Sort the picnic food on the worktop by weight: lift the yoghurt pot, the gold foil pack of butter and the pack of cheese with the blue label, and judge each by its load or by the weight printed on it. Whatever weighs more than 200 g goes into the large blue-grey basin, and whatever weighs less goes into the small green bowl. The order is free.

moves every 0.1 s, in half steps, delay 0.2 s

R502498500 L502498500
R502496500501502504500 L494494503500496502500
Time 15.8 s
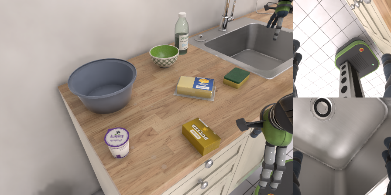C539 R658617512493600506527496596126t500425646i512574647m488574647e707543451 L564617323498600500517500599126t500575645i512426647m488426647e639557345

R504490499504506510500 L485486510501490508500
R504484497507512519500 L473476520502480514500
R505478495508516525500 L462466530503472518500
R505474495511520531500 L455460537501468520500
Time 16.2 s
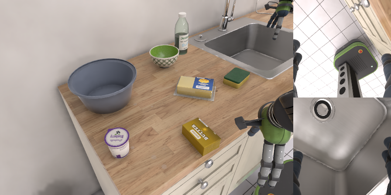C539 R658616512490599507529496596126t500425646i512574647m488574647e707544450 L563616324496600500514501599126t500575645i512426647m488426647e640557345

R506472497513522532500 L450456540499466522500
R506472497515522532500 L448456541500466524500
R504472497515522532500 L448456541500464524500
R503472495515520530500 L448458541498464525500
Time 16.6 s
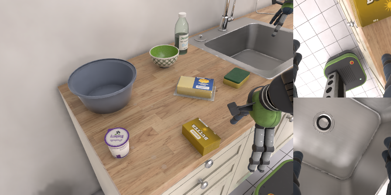C539 R658611512474595516541496591126t500425646i512574647m488574647e714549442 L554609331484599498494501600126t500575645i512426647m488426647e643557346

R503472495517520530500 L448456541496464525500
R503476495516518526500 L450458540493466523500
R504480497513514520500 L450458540493468523500
R504488497508510513500 L457464535495472519500
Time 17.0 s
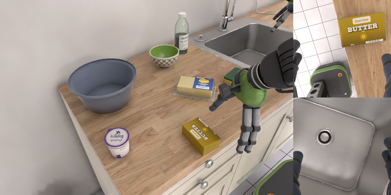C539 R658606512460587529553496585126t500425646i512574647m488574647e720554431 L544601338471595491472501596126t500575645i512426647m488426647e648557347

R502494500 L466472528496476515500
L478482518498484510500
L489490508
hold
